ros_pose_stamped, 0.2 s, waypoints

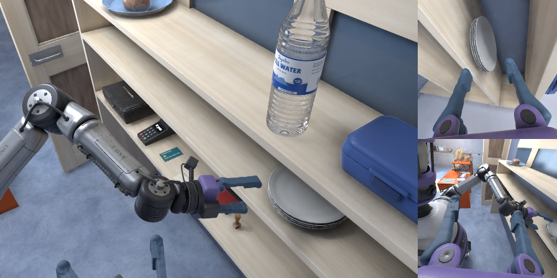R 283 -150 275, 14 97 -18, 97 -17 -17, 100. L 603 -54 87, 91 -26 -32, 31 -9 95, 66. Camera 243 -408 683, 44 61 -66, 82 -58 1
right_pose: {position: {x: 0.2828, y: -0.1503, z: 0.2750}, orientation: {x: -0.620, y: -0.452, z: -0.447, w: 0.460}}
right_gripper: {position: 0.1000}
left_pose: {position: {x: 0.6028, y: -0.0537, z: 0.0865}, orientation: {x: 0.649, y: 0.488, z: 0.351, w: 0.467}}
left_gripper: {position: 0.0663}

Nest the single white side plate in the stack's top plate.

right_pose: {position: {x: 0.2829, y: -0.1503, z: 0.2750}, orientation: {x: -0.620, y: -0.452, z: -0.447, w: 0.460}}
left_pose: {position: {x: 0.5941, y: -0.0514, z: 0.0928}, orientation: {x: 0.654, y: 0.494, z: 0.343, w: 0.459}}
